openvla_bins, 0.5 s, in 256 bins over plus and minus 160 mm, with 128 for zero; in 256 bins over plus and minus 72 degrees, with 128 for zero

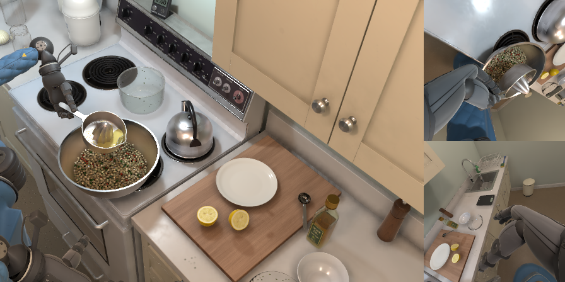R -209 237 932, 36 -6 93, 63 75 -19, 96, tips 17 -13 122, 29 106 124, 6 107 125, -18 107 121. L -420 -92 1492, 50 66 -55, 7 -67 -74, 0, tips 17 -40 123, 24 -55 125, 6 -54 123, -13 -49 121. Camera 1272, 6 -68 -73

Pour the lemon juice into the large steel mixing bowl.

128 128 128 128 128 128 255 128 128 128 128 128 128 128 128 128 128 128 128 128 128 128 128 128 128 0 128 128 128 128 128 128 128 128 128 128 128 128
